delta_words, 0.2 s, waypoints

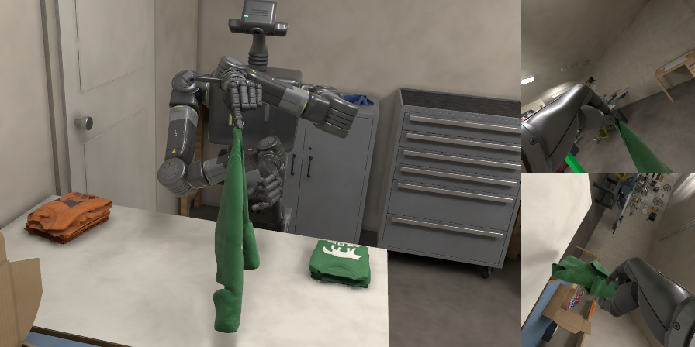R 13 572 1220, -67 30 -68, 71 1 -70, 15, tips 15 25 124, 15 68 125, 6 43 75, -10 40 66, -21 39 60. L -24 319 1073, 17 71 -69, -17 71 68, 0, tips 13 -41 126, 16 -52 126, 6 -45 63, -10 -43 56, -22 -41 51. Base. Camera 1590, 3 37 93, 100 -7 0

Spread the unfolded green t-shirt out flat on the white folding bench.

R right 14 down 1 near 35 tipnear 1 cw 6 tipleft 1 close 1t500500500i500500500m500500500r500500499l500500500 L right 0 tipaway 0 open 1t506462481i508537479m500500500r500500500l501501501 B500500500
